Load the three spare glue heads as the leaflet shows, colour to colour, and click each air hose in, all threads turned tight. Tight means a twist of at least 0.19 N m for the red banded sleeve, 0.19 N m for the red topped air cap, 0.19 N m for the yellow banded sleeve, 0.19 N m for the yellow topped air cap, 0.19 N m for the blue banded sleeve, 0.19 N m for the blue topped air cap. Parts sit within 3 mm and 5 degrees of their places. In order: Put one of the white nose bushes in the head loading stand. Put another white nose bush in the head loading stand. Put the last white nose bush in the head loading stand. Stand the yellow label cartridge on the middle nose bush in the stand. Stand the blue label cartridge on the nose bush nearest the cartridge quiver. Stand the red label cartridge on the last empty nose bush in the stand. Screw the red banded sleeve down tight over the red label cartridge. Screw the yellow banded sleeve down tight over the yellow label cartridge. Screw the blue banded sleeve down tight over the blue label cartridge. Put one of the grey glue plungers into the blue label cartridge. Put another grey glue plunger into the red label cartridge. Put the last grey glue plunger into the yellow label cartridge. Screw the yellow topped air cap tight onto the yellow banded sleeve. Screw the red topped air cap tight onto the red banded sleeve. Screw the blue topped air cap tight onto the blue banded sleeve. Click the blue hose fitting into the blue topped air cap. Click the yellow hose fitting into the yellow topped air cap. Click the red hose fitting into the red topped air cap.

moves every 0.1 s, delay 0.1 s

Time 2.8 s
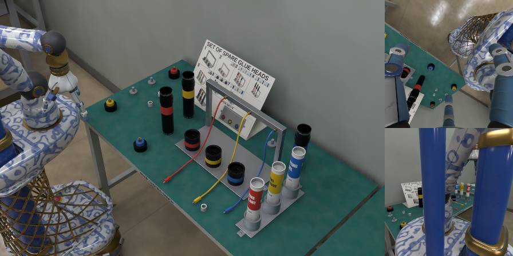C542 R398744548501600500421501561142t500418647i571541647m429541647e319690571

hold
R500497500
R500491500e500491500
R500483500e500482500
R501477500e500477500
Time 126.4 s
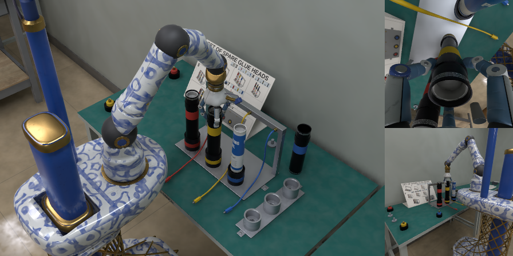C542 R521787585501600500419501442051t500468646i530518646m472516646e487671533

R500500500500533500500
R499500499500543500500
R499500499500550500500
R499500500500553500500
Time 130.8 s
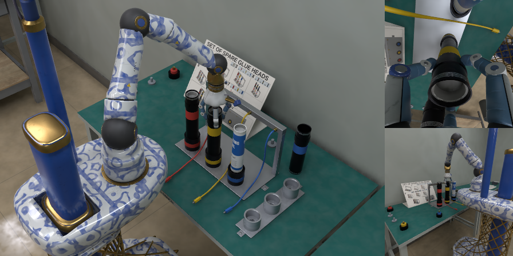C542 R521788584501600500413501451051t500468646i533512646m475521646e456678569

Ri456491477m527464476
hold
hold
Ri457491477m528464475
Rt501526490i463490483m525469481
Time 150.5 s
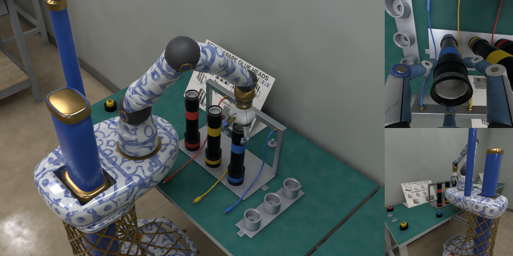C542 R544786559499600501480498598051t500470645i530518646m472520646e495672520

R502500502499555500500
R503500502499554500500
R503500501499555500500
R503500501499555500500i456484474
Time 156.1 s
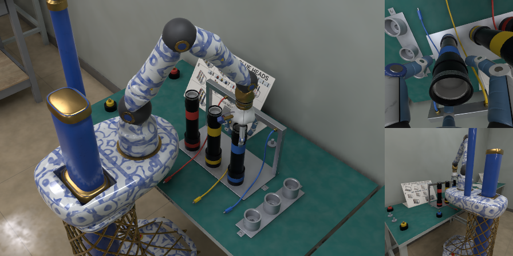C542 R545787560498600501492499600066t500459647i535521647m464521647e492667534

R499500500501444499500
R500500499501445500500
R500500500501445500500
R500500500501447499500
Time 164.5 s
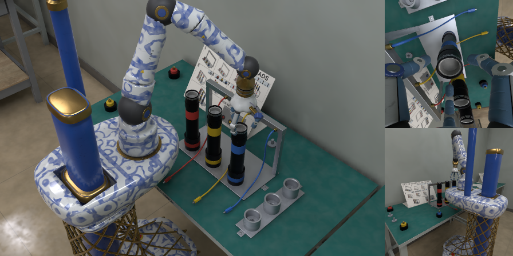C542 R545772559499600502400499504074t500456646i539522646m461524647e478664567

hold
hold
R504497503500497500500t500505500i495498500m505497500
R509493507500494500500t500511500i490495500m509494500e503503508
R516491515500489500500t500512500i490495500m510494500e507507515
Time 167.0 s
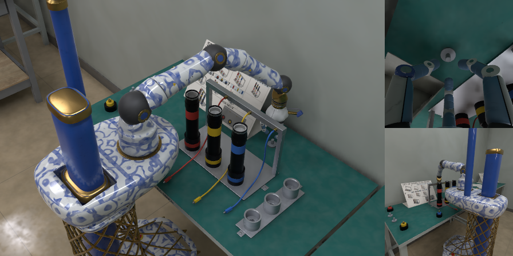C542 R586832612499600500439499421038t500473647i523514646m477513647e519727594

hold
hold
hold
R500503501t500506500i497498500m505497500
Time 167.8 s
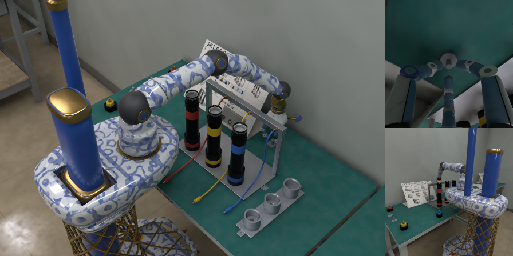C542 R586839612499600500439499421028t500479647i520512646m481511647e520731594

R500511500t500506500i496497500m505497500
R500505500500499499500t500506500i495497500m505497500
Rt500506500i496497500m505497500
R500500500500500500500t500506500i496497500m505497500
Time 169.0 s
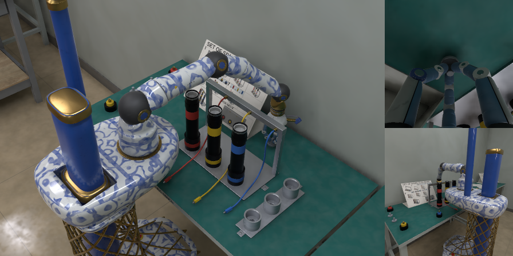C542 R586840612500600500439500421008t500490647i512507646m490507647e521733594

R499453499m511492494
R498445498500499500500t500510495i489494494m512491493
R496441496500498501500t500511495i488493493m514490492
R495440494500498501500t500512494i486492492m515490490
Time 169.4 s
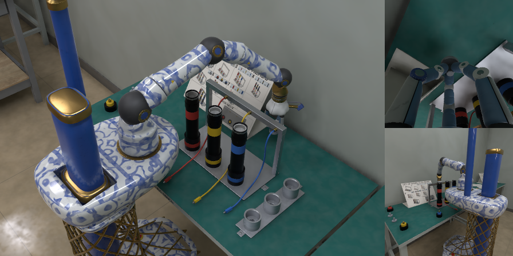C542 R585819612500600500440501420008t500490647i512507646m490507647e517719594

R493440491499497501500
R491441489499496501500
R488443485500495501500m515490491
R485445481500493501500
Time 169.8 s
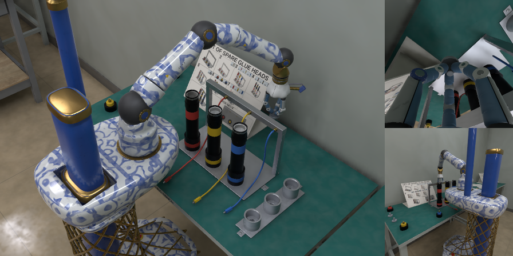C542 R582794608500600500444500417007t500491647i512507646m490506647e510701591

R481449476499492500500
R477454472499491501500
R473460466500490501500
R470465461500489501500
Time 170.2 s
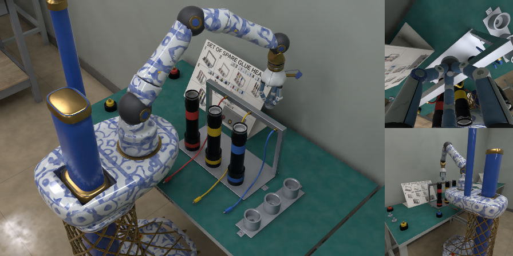C542 R574773597500600501454501411007t500491647i511507646m490506647e500684584

R467474459499489501500
R464482457499490501500
R462491456499492501500
R461498456499494501500
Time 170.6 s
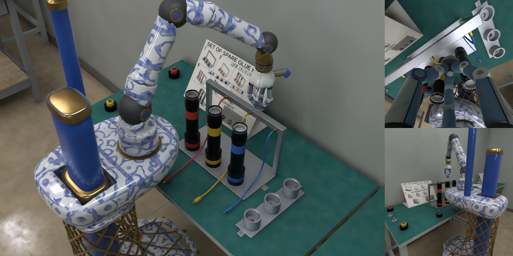C542 R560763578501600501468501405007t500491647i511507646m490506647e487669571

R464503461499495501500
R469505468
R478505477499498501500
R486504485
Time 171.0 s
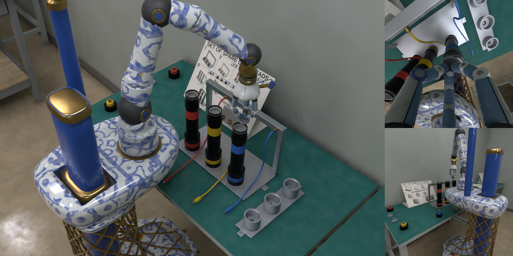C542 R546764563501600500473501404007t500491647i511507646m490506647e476662559

R493502493t500510495i489493494m512490492
R498501498500500501500t500508496i491494495m510491494
hold
hold
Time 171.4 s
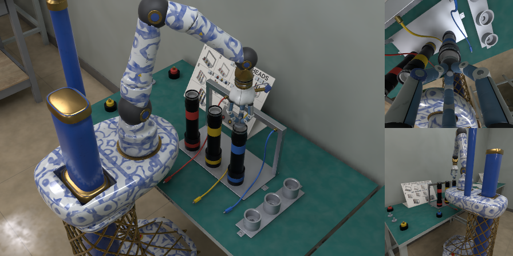C542 R543765560500600500474500403007t500490647i512507646m489506647e474660557

Ri491495495m511492493
R501501501
R502503501
R501504501
R500505501
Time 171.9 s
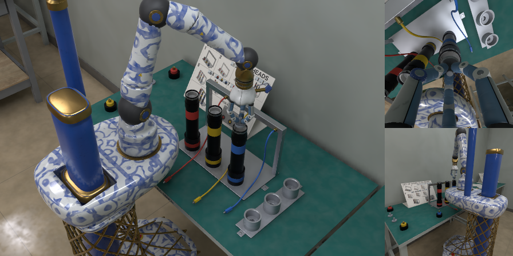C542 R544766560500600500474500403008t500490647i512507646m490506647e474661557

R500505500
R500505500
R500505500
R500506500
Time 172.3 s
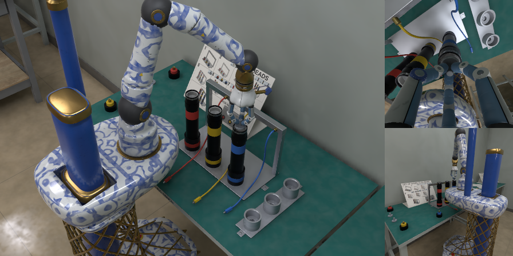C542 R544768560500600500474500403008t500490647i512507646m490506647e476661558

R500506500
R500505500
R500505500
R500506500
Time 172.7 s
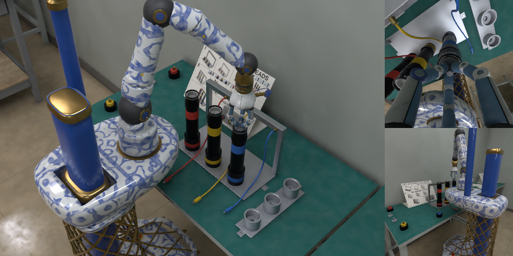C542 R544771560500600500474500403008t500490647i512507646m490506647e477662559

R500506500
R500505500
R500505500
R500505500
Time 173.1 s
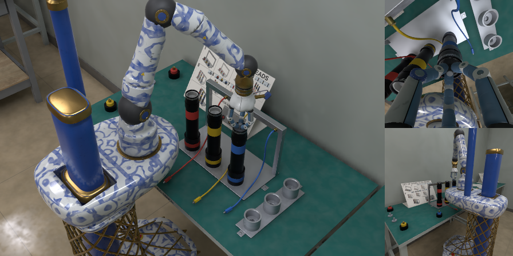C542 R544773560500600500474500403008t500490647i512507646m490506647e478663560

R500505500
R500499500t500510495i490494494m512491493
hold
hold
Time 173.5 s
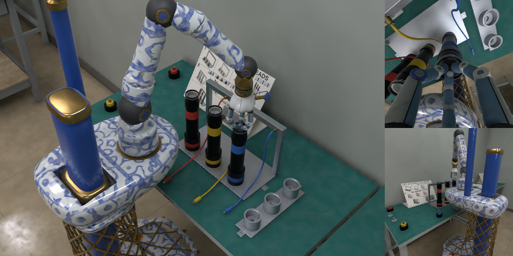C542 R544774560500600500474500403007t500490647i512507646m490506647e479663561

hold
hold
hold
R500500500500498500500t500506497i493496497m508494496
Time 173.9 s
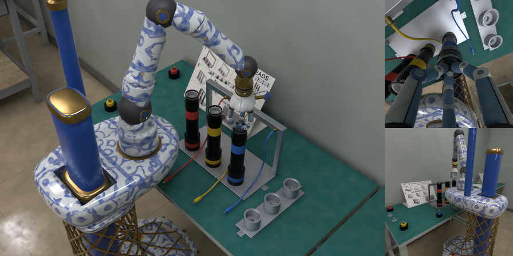C542 R544774560500600500474500403007t500490647i512507646m490506647e479663561

R500500500500495500500t500502499i498499499m502499499
R500500499500494500500t500499500i501500500m499500500
R500499500500495500500t500499500i501501500m499501500
R499495501500497500500t500498500i502501500m498501500
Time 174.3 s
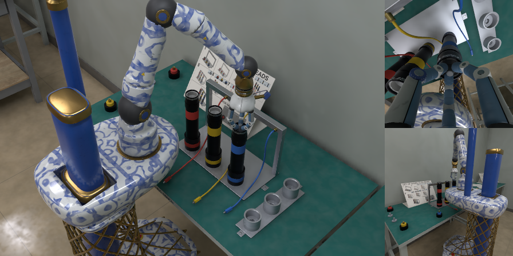C542 R544774560500600500481500402010t500489647i513508647m488507648e479663560

R498491503500498500500t500498500i502501500
R495485509500496500500t500492499i506503499m495503499
R491480518500492500500t500487499i510506500m491505499
R485482530500487500500t500487499i511506500m490506499
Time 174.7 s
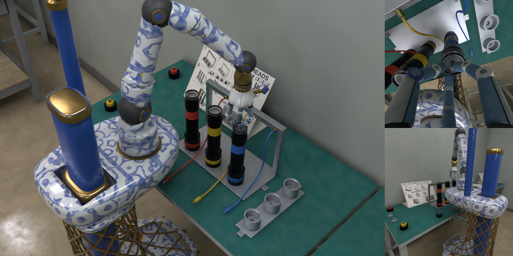C542 R543769563500600500486500401019t500484647i516510646m485509647e476661559

R480487539500484500500t500492500i507504501
R478495542500484500500i502501500m496502500
R479502538500485500500
R485505528500489501500
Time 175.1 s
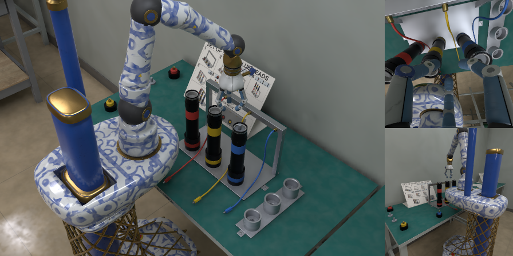C542 R534765579501600500509500400038t500473646i524514647m477513646e468659556

R490505518500493501500
R495503508
hold
R500500500501500500500
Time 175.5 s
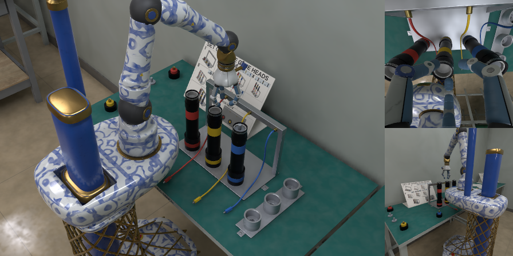C542 R530766586500600499518499402038t500473647i524514646m477513646e467659557

hold
hold
B499504500
B497511500
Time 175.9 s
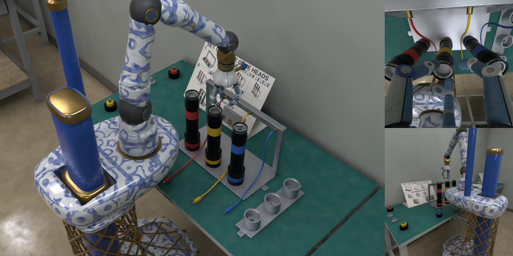C542 R530766586500600500518500402038t500473647i524514646m477513646e467659557

B495518500
B493525500
B492532500
B491537500
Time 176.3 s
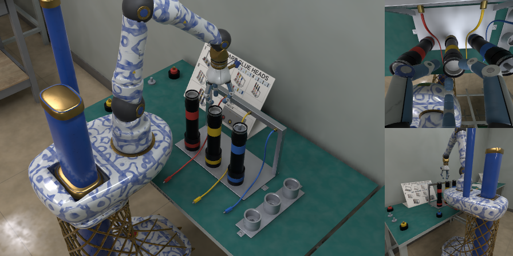C542 R522766590500600500518500402038t500473647i524514646m477513646e461659561

B489540500
B488543500
B488545500
B489543500
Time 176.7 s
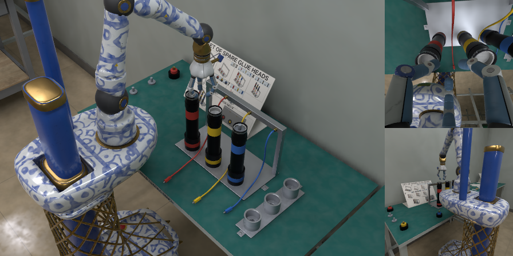C542 R506766600500600500518500402038t500473647i524514646m477513646e446659570

B489542500
B490538500
B491535500
B492529500
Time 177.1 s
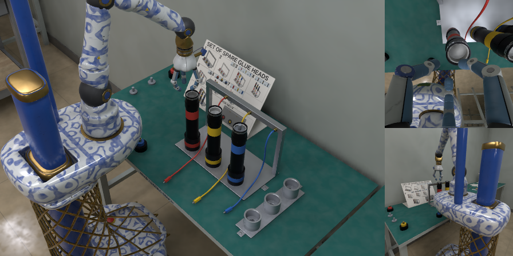C542 R491766610500600500518500402038t500473647i524514646m477513646e431659580

B494523500
B496515500
hold
hold
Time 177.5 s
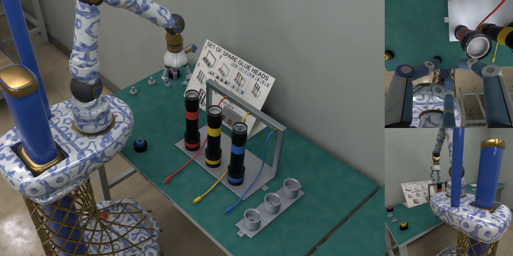C542 R484766615500600500518500402038t500473647i524514646m477513646e422659586

hold
hold
hold
hold
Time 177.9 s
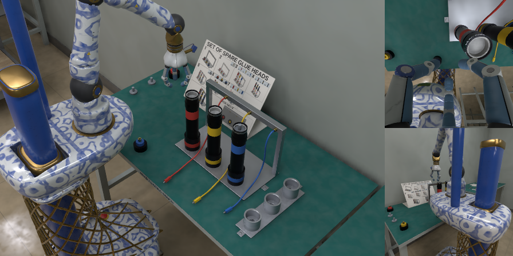C542 R484766615500600500518500402038t500473647i524514646m477513646e422659586

R497504504
R492509511500499500500
R486518520500498500500
R481526529500498500500
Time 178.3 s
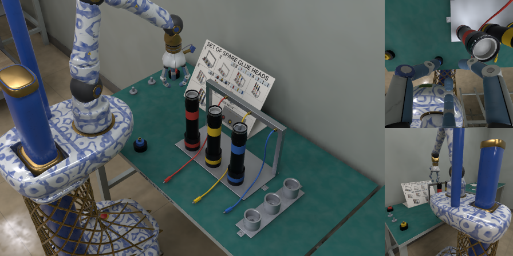C542 R482769618500600500518500402038t500473647i524514646m477513646e422659587

R476532536500497500500
R473535541500497500500
R471536543501497500500
R471536544501497500500
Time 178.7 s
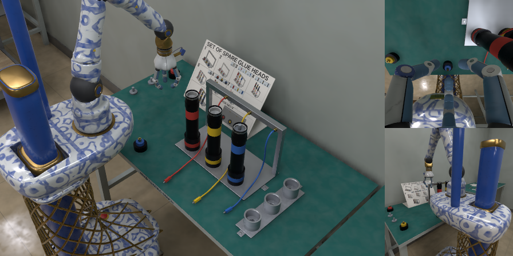C542 R471783634500600499522499403038t500473647i524514646m477513646e424663598

R471535544501497500500
R471534545501497500500
R471534545501496499500
R471534545501496499500
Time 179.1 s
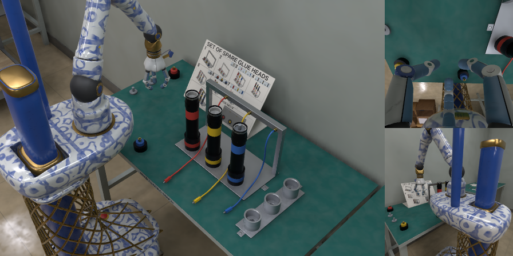C542 R458799652500600499527499404038t500473647i524514646m477513646e424670615

R470533546501497500500
R470533547501497500500
R470533548502497500500
R471532548502497500500
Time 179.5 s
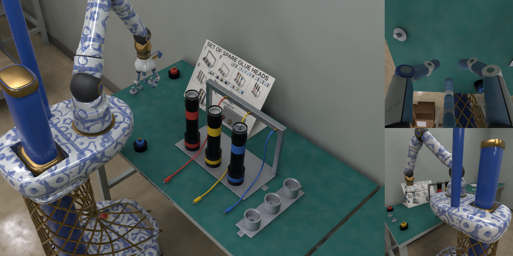C542 R444814672500600499532499405038t500473647i524514646m477513646e420682631

R471531548501497500500
R471530547501497500500
R473528543501497500500
R477525538502497500500
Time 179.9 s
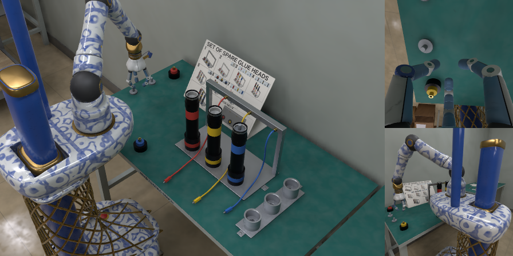C542 R431827691500600499536499407038t500473647i524514646m477513646e413698645

R484517527
R490511518
R496504509
R499501503501499500500
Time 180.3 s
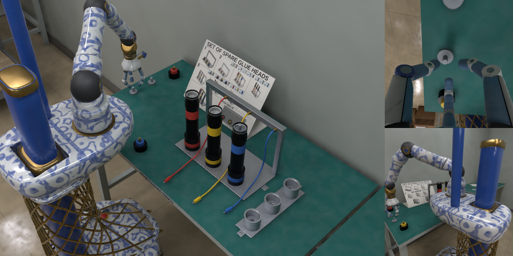C542 R425834701500600500537500407038t500473647i524514646m477513646e408709651

hold
hold
R499503501t500503500i498499500m502499500
R498508502t500505500i496498500m504498500
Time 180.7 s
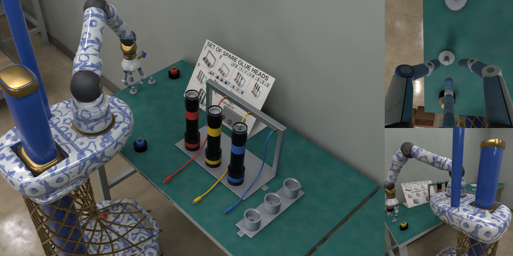C542 R425834702500600500538500408038t500473647i524514646m477513646e408709651

R497515502t500505500i496498500
R498519502t500505500i496498500m504498500
R499516501t500505500i496497500m504498500
R500511500t500505500i496497500m504498500
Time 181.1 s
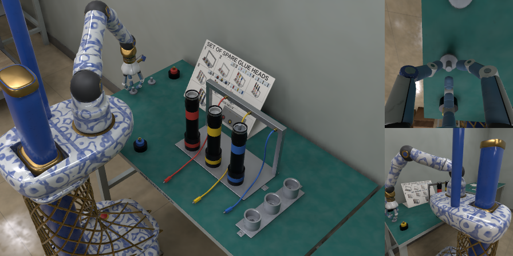C542 R424841702500600500538500408028t500480647i520512646m481511647e408714653

R500506499t500505500i496497500m504497500
Rt500505500i496498500m504497500
Rt500505500i496498500m504497500
Rt500505500i496498500m504498500
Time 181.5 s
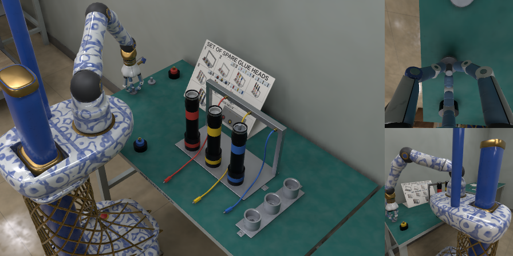C542 R423843702500600500538500408016t500486647i515509647m485508647e408717654

Rt500505500i496498500m505498500
Rt500505500i496497500m505498500
R500499500t500501499i499499499m501499499
R501495499t500505497i493496496m506496496
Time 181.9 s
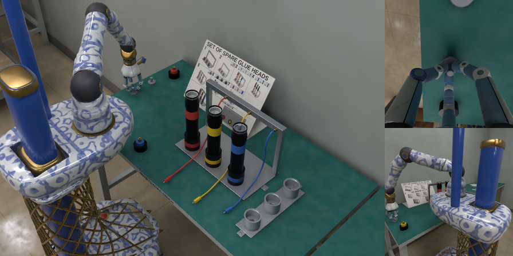C542 R423843702500600500538500408010t500490648i513507648m489507648e408717653

R502490497t500509495i488493493m511493493
R506482492t500511494i486492492m514492492
R512475485
R518468476499499500500
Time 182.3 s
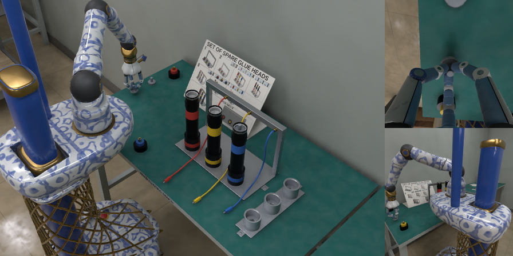C542 R425837700500600501538501408007t500491646i512507646m489505646e409712652

R522464469499498500500m513494492
R526462465e519459475
R528462462499498500500e520460472
R529463461499498500500e517463470
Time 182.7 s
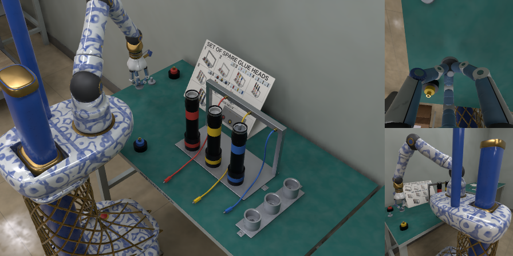C542 R436822687500600501540501408007t500491646i512507646m490506646e414696644

R528464462499498501500e514467469
R528464462499497501500
R529463462499497500500
R529463462499498500500
